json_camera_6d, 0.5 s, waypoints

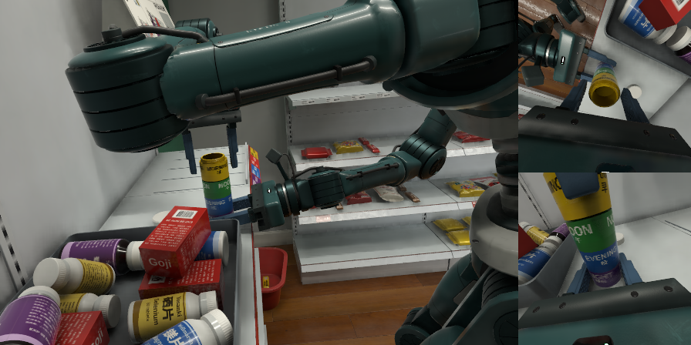R -78 83 682, -97 25 5, -4 -34 94, 48. L -82 -16 646, 9 93 35, -97 16 -17, 62. Base. Camera 1202, -8 -94 -34
{"right": {"position": [-0.078, 0.083, 0.682], "rotation": [-0.251, -0.907, -0.337, -0.039, -0.338, 0.940], "gripper": 0.048}, "left": {"position": [-0.082, -0.016, 0.646], "rotation": [0.216, 0.326, -0.920, -0.973, 0.155, -0.173], "gripper": 0.062}, "base": [0.000, 0.000, 0.000]}

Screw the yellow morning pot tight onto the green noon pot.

{"right": {"position": [-0.078, 0.083, 0.682], "rotation": [-0.251, -0.907, -0.338, -0.038, -0.339, 0.940], "gripper": 0.038}, "left": {"position": [-0.082, -0.018, 0.646], "rotation": [0.827, 0.133, -0.546, -0.555, 0.340, -0.759], "gripper": 0.063}, "base": [0.000, 0.000, 0.000]}
